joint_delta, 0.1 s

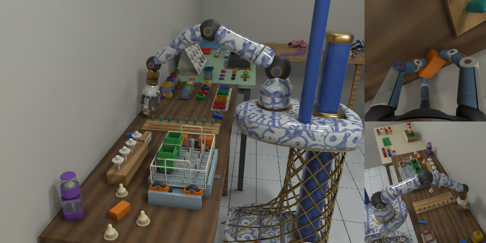R joints 6 58 2 70 -1 44 -35, 676 -45 21, 14 1 -99, 85 51 13, 42, tips 0 -6 144, 36 20 146, -34 19 146. Torso joints 583. Base. Camera 109 1486 686, 23 -88 -41, -97 -24 -1

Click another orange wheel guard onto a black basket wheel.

R500492500505500503500485t500519487i466482485m534482485 B500500500
